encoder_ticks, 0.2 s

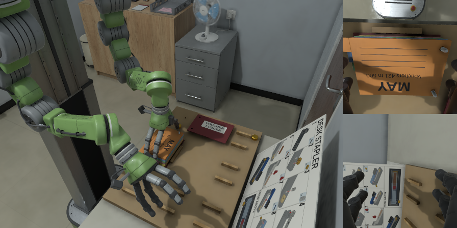R joints 2 -43 59 94 154 65 -19, 549 -241 1019, 81 -14 -57, -58 -10 -81, 114, tips 18 -65 147, 18 65 147, -18 65 147, -18 -65 146. L joints -31 -23 54 83 116 152 59, 376 19 927, 0 0 -100, -2 100 0, 126, tips 18 86 139, 18 -86 139, -18 -87 139, -18 86 139. Torso joints 782. Base. Camera 744 -540 1619, -39 66 -64, 87 49 -3
2067,1557,2718,3118,3803,2782,1828,114,18,-65,147,18,65,147,-18,65,147,-18,-65,146,1693,1787,2659,2996,3373,3776,2716,126,18,86,139,18,-86,139,-18,-87,139,-18,86,139,782,0,0,2048

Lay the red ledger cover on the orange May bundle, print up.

2067,1571,2692,3129,3803,2780,1829,114,18,-66,147,18,64,147,-18,65,147,-18,-66,146,1714,1765,2712,2969,3364,3787,2686,126,18,78,144,18,-79,144,-18,-77,145,-18,78,144,786,0,0,2048
